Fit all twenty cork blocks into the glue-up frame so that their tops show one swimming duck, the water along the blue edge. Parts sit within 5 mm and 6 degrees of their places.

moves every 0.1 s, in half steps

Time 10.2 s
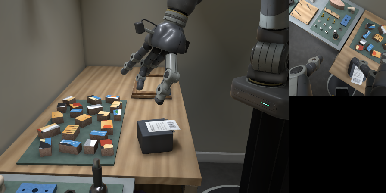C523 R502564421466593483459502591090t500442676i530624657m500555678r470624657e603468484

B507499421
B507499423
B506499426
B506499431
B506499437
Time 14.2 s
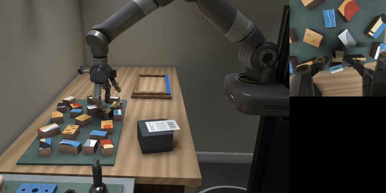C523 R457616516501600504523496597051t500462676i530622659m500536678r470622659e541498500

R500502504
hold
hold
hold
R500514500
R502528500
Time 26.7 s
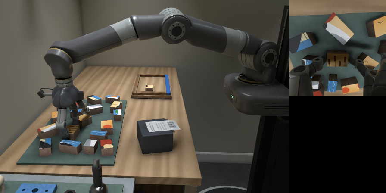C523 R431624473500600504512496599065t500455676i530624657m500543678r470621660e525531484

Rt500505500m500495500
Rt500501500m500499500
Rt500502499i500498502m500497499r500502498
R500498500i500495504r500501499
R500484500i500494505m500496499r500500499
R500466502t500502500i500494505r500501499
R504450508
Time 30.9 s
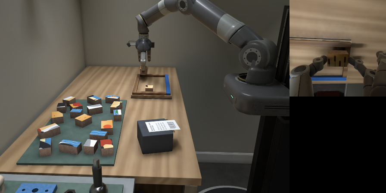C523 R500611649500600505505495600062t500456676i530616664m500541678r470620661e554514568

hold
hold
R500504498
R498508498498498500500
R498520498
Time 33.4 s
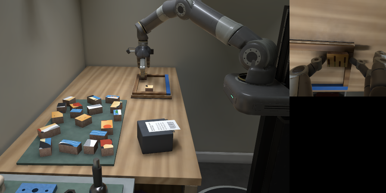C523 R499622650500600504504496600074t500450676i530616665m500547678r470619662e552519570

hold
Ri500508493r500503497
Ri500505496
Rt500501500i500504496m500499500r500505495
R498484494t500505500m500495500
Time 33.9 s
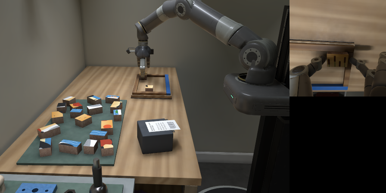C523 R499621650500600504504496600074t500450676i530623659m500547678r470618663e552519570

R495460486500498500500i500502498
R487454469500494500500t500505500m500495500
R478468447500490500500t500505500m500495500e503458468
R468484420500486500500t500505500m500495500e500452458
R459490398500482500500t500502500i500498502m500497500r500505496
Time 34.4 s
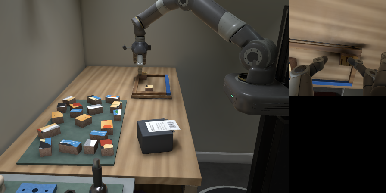C523 R493613635499600504495496600059t500457676i530625657m500540678r470619662e552509563

R455492386500478500500t500502500i500495504m500497500r500503497
R453494384500478500500t500502500i500499501m500497500r500505495
R453496386500478498500i500497502r500502498
R453496386498478498500i500503497m500501500r500505496
R451496386498478500500m500501500
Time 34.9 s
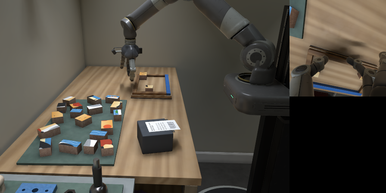C523 R480612604498600504474496597056t500459676i530622659m500538678r470620661e550499547

R453496386500480500500
R453498384500480500500i500502499r500504496
R453500386500478500500
R453502386498478498500r500503497
R453500386498478498500r500504496
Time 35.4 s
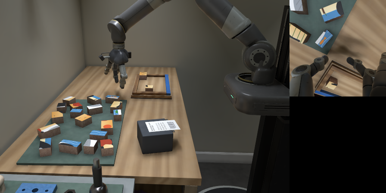C523 R467612572498600504455496589056t500459676i530625657m500538678r470621660e547495533

R451502384500478500500r500503497
R453502386500480502500r500503497
R453504386500480500500
R453506386500478500500r500503497
R453508386498478500500
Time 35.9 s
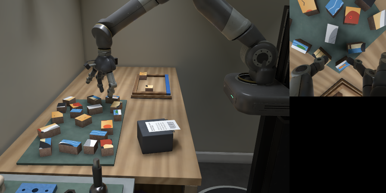C523 R456613543497600504440495580056t500459676i530625657m500538678r470620661e542497520

R455506386498478500500
R453506386500478500500r500503497
R453508386500478502500
R457508394500480502500r500503497
R462508408500484500500r500503497
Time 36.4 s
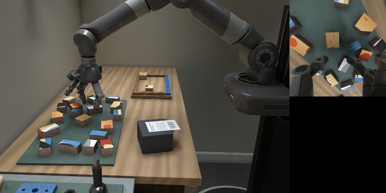C523 R442615510497600503424496564056t500459676i530625657m500538678r470618663e535504508

R471506429500488500500r500503497
R478506449500490502500r500503497
R487502467498494502500
R493502482498496500500r500505496
R494500492r500506495
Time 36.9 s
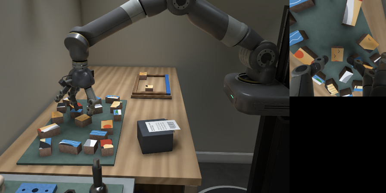C523 R438616499497600502419496559056t500459676i530625657m500538678r470617664e532510503

hold
Rr500505496
Rr500505496
Rr500505496
Rr500503497
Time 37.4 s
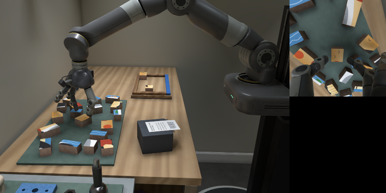C523 R438616499497600502419496559056t500459676i530625657m500538678r470622659e532510503

R500502500
R500514500
R500528500
R500534500
R500530500502500502500e494510506
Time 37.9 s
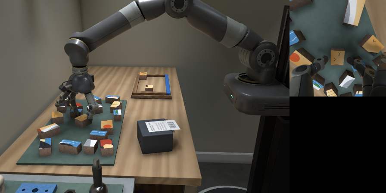C523 R437622499497600503419496559056t500459676i530625657m500538678r470624657e530513502

R502520500e498504506
R502514500e498504502
Re498502500
hold
hold
Rt500501500m500499500
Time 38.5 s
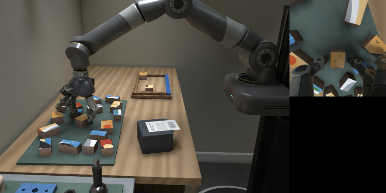C523 R438624499496600503419495559056t500459676i530625657m500538678r470624657e530514503

Rt500505500m500495500
hold
Rt500505500m500495500
Rt500505500m500495500
Rt500505500m500495500
Rt500505500m500495500
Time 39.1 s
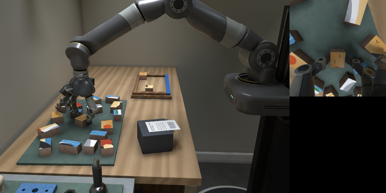C523 R438624499496600503419495559042t500466676i530625657m500531678r470624657e530514503

Rt500502499m500498499
Ri500498502m500497499r500497503
R500490500i500496503r500494505
R500474500i500496504
R502456506500502500500r500497503
R505444512498506500500i500495504r500497502
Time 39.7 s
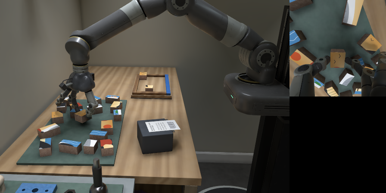C523 R438617500496600503420495560043t500466676i530621660m500531678r470619662e531511503

R515450531498516500500i500497502r500497502
R526466553500528498500
R534482580500542498500i500498502
R544490600500554500500
R551494610500558500500
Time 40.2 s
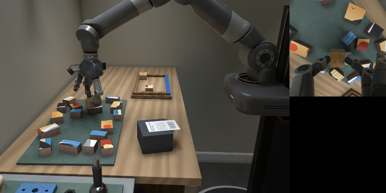C523 R447611519497600504447495585043t500466676i530617664m500531678r470616664e538501508

R553494612500560500500i500502498
R551496612500562498500
R551498612500562498500
R551498612500560498500
R551496612500560500500
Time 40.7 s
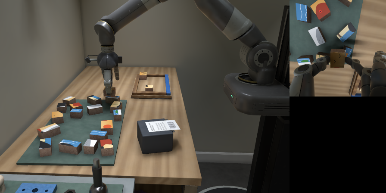C523 R461610550500600504504496600043t500466676i530615665m500531678r470616664e543495517

R551498612502560500500
R551500612502560498500
R551500612500560498500
R549500612500560500500
R551500612502558500500
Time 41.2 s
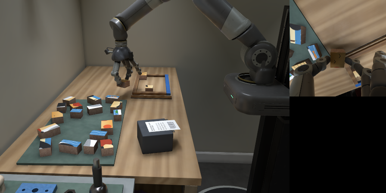C523 R475610582503600504558495581043t500466676i530615665m500531678r470616664e544496526

R551502612502558500500
R551504610500560500500
R551504612500560500500
R551504612502560500500
R551504612502560500500
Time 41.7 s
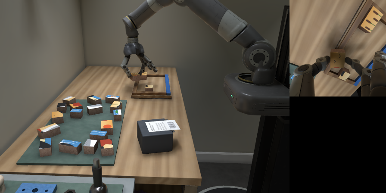C523 R489611613504600502593495536043t500466676i530615665m500531678r470616664e543502538

R547504602500554500500
R542504590500548500500
R533502572502538500500
R524502551502528500500
R515502533502518500500
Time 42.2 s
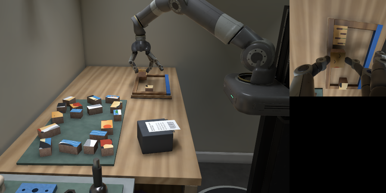C523 R499611633505600500600495498043t500466676i530615665m500531678r470616664e542511551

R507500518
R504500508500504500500
R502500502
hold
hold
hold
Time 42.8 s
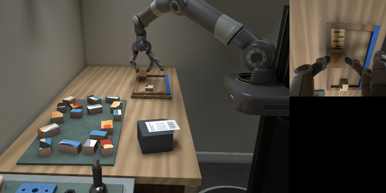C523 R499612634505600500600495495043t500466676i530615665m500531678r470616664e543513553

R502504500
R502510500
R502520498
R502528498
R500530500500500502500
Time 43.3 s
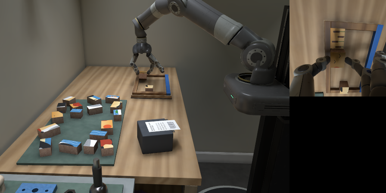C523 R500616634505600500600495496043t500466676i530615665m500531678r470616664e542514553

R498526502e502508510
R498522502e501508512
R496516504
R496510502
R500506500
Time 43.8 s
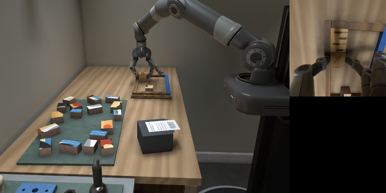C523 R499621635505600500600495496042t500466676i530615665m500532678r470616664e542516555

hold
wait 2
Rt500501500i500502498m500498500
R500500500t500501500i500501500m500499500
Rt500498500m500502500
Rt500497500i500502499m500503500
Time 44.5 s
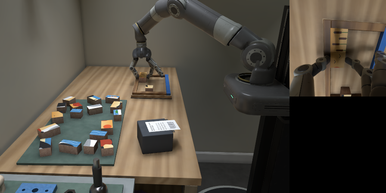C523 R499622635504600500600496496044t500465676i530615665m500533678r470616664e542516555

Rt500495500i500501500m500504500
Rt500495500i500499501m500504500
Ri500499500
Rt500496500
hold
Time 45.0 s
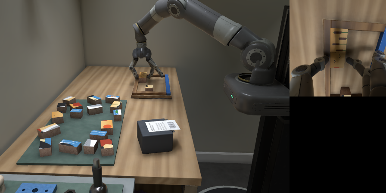C523 R499622635504600500600496496054t500460676i530611668m500537678r470616664e542516555

Ri500503498
hold
hold
R496476492500496500500t500499500i500506495m500501500r500503498
R495454480500488500500t500501500i500507494r500506496
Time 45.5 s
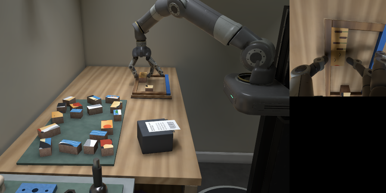C523 R499620634504600500600496497055t500459676i530615665m500537678r470616664e542515554

R492456458500474500500i500506495r500507495
R487476435500460498500i500509492m500501500r500505496
R478488413500444498500i500509492r500503497
R475492393500434498500i500505496
R475492385500430500500i500505496
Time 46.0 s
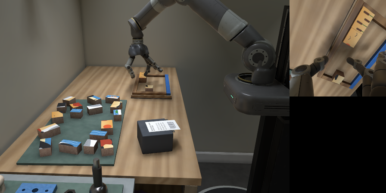C523 R494613611504600503589495545055t500459676i530621660m500538678r470622660e545502542

R475494385498428500500i500504496r500504496
R475496385498428498500
R473496385500428498500
R473496385500428500500i500504496
R473498385498428500500
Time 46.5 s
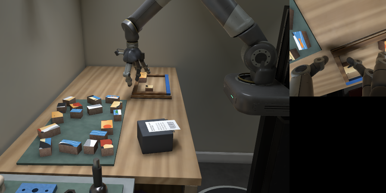C523 R486612580501600505538495592055t500459676i530621660m500538678r470622660e551490528

R475498387498428498500
R473500387500428498500
R473500385500428500500
R475500385498428500500
R475502385498428500500
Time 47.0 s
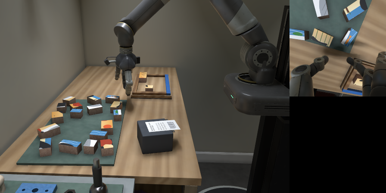C523 R479612548499600505470495595055t500459676i530621660m500538678r470622660e555485519

R473504387500430500500
R473504385500430500500
R475506385498428500500
R475506387498428500500
R473508387500428500500e485510487
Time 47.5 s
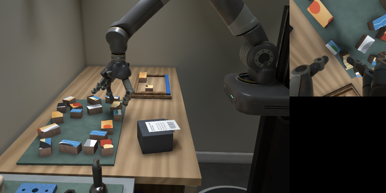C523 R473613520496600503420495559055t500459676i530621660m500538678r470622660e554485512

R473508385500428500500
R475508389498430500500
R478508401498438500500
R482508417500448500500
R485506437500460500500
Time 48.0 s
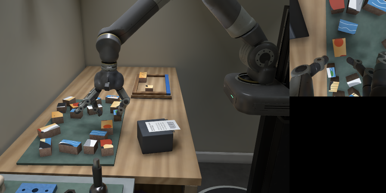C523 R466616489496600501400496497055t500459676i530621660m500538678r470622660e548489507

R488504455498472500500
R493502474498484500500
R497500486498492502500
R500500494500496502500
hold
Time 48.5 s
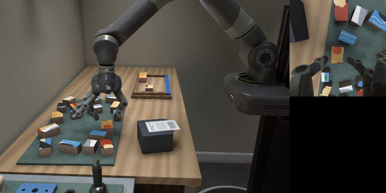C523 R465616484495600500401495485055t500459676i530621660m500538678r470622660e547491506

hold
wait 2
R500514500498500498500
R500526500
R500534502
R500530500500502500500
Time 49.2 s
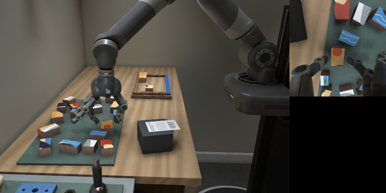C523 R464621484496600499401496485055t500459676i530621660m500538678r470622660e544494506

R500522500
R500514500
R500506500
hold
hold
Rt500505500i500503497m500495500r500503497
